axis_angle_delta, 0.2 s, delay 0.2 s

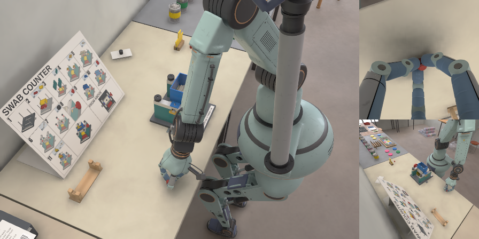R 186 352 16, 15 15 -98, 70 69 21, 6, tips 0 -7 144, 12 5 146, -12 5 145. Base. Camera -44 876 1013, 23 -60 -77, -92 -39 2

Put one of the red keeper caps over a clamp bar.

position: 1.1 -2.8 3.8; rotation: -0.06 0.17 -0.98 17.8; gripper: 0.0; thumb: 0.0 0.7 -0.4; index: -1.5 -0.6 -0.8; middle: 1.5 -0.7 -0.8
base: 0.0 0.0 0.0
